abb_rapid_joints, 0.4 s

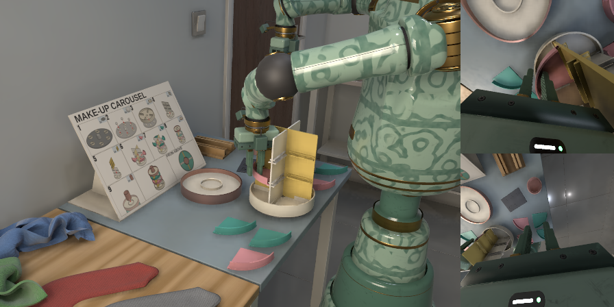R joints 48 88 -49 127 118 -106 -82, 323 -398 1078, 1 -2 -100, -42 -91 1, 24. L joints 78 1 -111 82 99 -79 -141, 383 -43 893, 0 0 -100, -94 -35 0, 17. Torso joints 431. Base. Camera 353 1115 1440, 8 -91 -40, -99 -10 3
T_ROB_R: MoveAbsJ [47.7,87.8,-48.8,127.4,118.4,-106.0,-82.3], vmax, fine, tool0;
T_ROB_R: g_MoveTo 24.4;
T_ROB_L: MoveAbsJ [78.0,0.7,-111.3,81.8,99.4,-79.4,-140.6], vmax, fine, tool0;
T_ROB_L: g_MoveTo 17.4;
Set_torso [431.0];
Set_base [0.0,0.0,0.0];

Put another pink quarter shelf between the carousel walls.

T_ROB_L: MoveAbsJ [79.0,1.1,-111.0,83.0,100.2,-80.0,-139.9], vmax, fine, tool0;
T_ROB_L: g_MoveTo 17.6;
